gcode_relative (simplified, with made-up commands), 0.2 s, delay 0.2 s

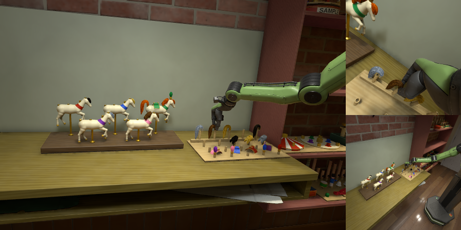R 530 -589 84, 2 -6 -100, 41 -91 6, 2, tips 15 33 125, 16 56 126, 6 44 74, -10 40 66. Base. Camera 563 555 412, 15 -96 -25, -98 -17 7

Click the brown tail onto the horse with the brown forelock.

G91 G1 X-2.3 Y3.2 Z25.6 A-1.5 B0.7 C-0.6 S0.2
M100 (index) 0.0 -1.0 -0.4
M100 (middle) 0.0 0.1 -2.3
M100 (ring) 0.0 0.1 -2.2
